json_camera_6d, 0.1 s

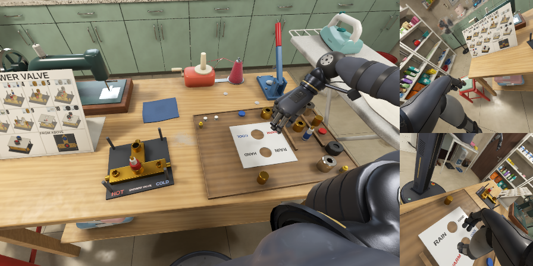R 287 -22 637, -1 64 77, -89 35 -30, 33, tips 15 23 125, 24 71 125, 6 71 126, -9 41 66, -21 39 59. L -524 257 149, 0 64 77, 65 58 -49, 96, tips 15 12 123, 21 -106 124, 4 -106 125, -13 -107 122, -28 -104 102. Base. Head -30 50. Camera 593, 0 -64 -77
{"right": {"position": [0.287, -0.022, 0.637], "rotation": [0.463, 0.683, -0.565, -0.886, 0.352, -0.300], "gripper": 0.033, "thumb": [0.015, 0.023, 0.125], "index": [0.024, 0.071, 0.125], "middle": [0.006, 0.071, 0.126], "ring": [-0.009, 0.041, 0.066], "little": [-0.021, 0.039, 0.059]}, "left": {"position": [-0.524, 0.257, 0.149], "rotation": [0.759, -0.499, 0.418, 0.651, 0.580, -0.490], "gripper": 0.096, "thumb": [0.015, 0.012, 0.123], "index": [0.021, -0.106, 0.124], "middle": [0.004, -0.106, 0.125], "ring": [-0.013, -0.107, 0.122], "little": [-0.028, -0.104, 0.102]}, "base": [0.000, 0.000, 0.000], "head": [-0.525, 0.874]}

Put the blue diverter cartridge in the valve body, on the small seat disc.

{"right": {"position": [0.338, -0.029, 0.647], "rotation": [0.466, 0.680, -0.567, -0.885, 0.358, -0.299], "gripper": 0.033, "thumb": [0.015, 0.023, 0.125], "index": [0.024, 0.072, 0.125], "middle": [0.006, 0.071, 0.126], "ring": [-0.009, 0.041, 0.066], "little": [-0.021, 0.040, 0.059]}, "left": {"position": [-0.524, 0.257, 0.149], "rotation": [0.759, -0.499, 0.419, 0.651, 0.579, -0.490], "gripper": 0.096, "thumb": [0.015, 0.012, 0.123], "index": [0.021, -0.106, 0.124], "middle": [0.004, -0.106, 0.125], "ring": [-0.013, -0.107, 0.122], "little": [-0.028, -0.104, 0.102]}, "base": [0.000, 0.000, 0.000], "head": [-0.524, 0.874]}
